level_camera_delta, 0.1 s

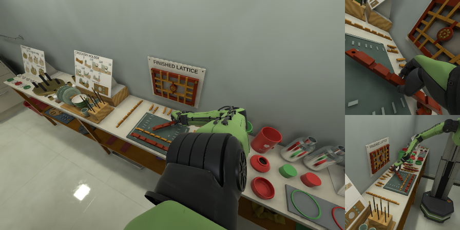R 16 735 596, -7 98 16, -36 -17 91, 19, tips 15 30 124, 23 64 125, 6 63 125, -10 37 62. Base. Head -65 48. Camera 797, 0 74 67, 100 0 0

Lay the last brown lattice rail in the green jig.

R496504530504527497486t501519494i499490497m500490496r500500500 B500500500 E501500
